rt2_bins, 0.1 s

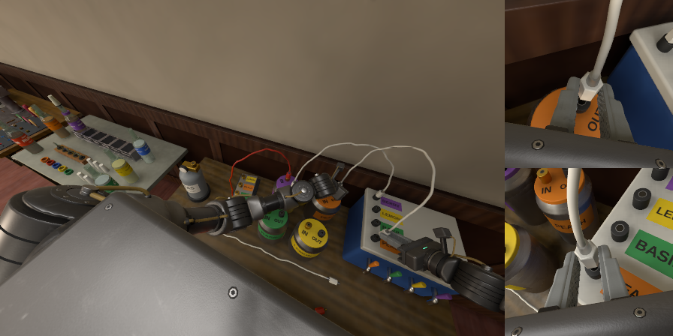R 507 -288 1012, 54 54 -65, 70 -71 0, 21. L 652 -102 995, 68 -37 -63, -48 -88 0, 21. Base. Camera 117 36 1611, 56 30 -77, 47 -88 0

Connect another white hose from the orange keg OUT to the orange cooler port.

0 128 128 125 128 128 128 255 128 128 124 128 128 128 255 128 128 128
